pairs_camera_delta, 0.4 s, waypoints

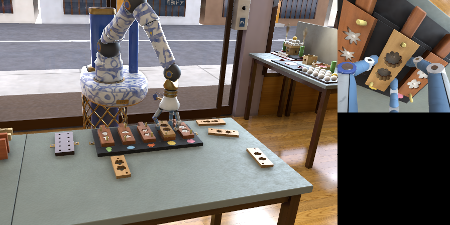R -4 64 1491, -7 92 38, 95 -5 30, 60, tips 0 -43 147, 29 19 145, -30 18 145. Base. Camera 664, 5 -93 -37

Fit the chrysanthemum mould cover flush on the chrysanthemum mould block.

position x=-1 y=+5 z=+2 rotation rx=-0.3 ry=-0.2 rz=+1.0 grip=-25 thumb thumb_x=+0 thumb_y=+8 thumb_z=-2 index index_x=-10 index_y=-2 index_z=-3 middle middle_x=+11 middle_y=-2 middle_z=-3 | base forward=+0 left=+0 turn_left=+0.0
